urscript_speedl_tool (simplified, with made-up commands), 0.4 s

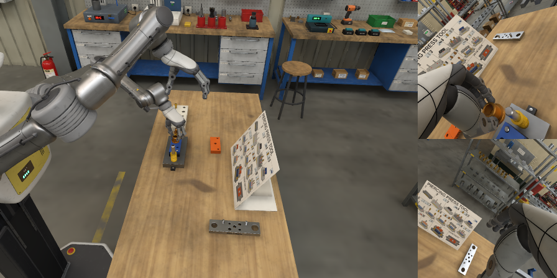R -59 458 814, 0 100 0, 100 0 -3, 104, tips 9 -10 133, 25 112 135, 7 113 135, -11 113 131. L -135 861 1078, 0 100 1, -86 0 52, 21, tips 15 -31 134, 26 -68 135, 7 -68 136, -11 -46 60. Base. Camera 1031, 2 63 78, 100 -3 0

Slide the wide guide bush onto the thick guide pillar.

right: speedl(in_tool([0.000, 0.001, 0.001, 0.00, 0.00, 0.00]), a=5)
right: rq_move(0)
right: set_thumb([0.000, 0.000, 0.000])
right: set_index([0.000, 0.000, 0.000])
right: set_middle([0.000, 0.000, 0.000])
right: set_ring([0.000, 0.000, 0.000])
left: speedl(in_tool([0.043, 0.003, 0.007, 0.00, 0.00, 0.00]), a=5)
left: rq_move(239)
left: set_thumb([0.000, -0.002, 0.002])
left: set_index([0.000, 0.000, 0.000])
left: set_middle([0.000, 0.000, 0.000])
left: set_ring([0.000, 0.000, 0.000])
set_base([0.000, 0.000, 0.000])
